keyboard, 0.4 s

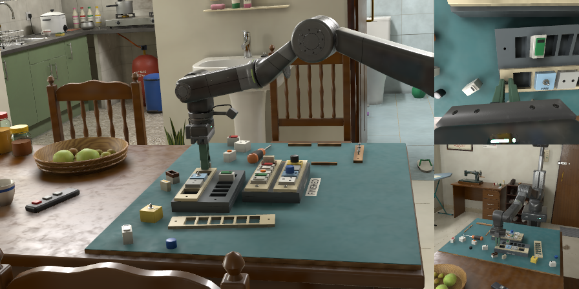R -67 510 1671, 0 100 -1, -16 0 -99, 8. Base. Camera 573, -2 26 96, 100 7 0

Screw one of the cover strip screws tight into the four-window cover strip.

> z15
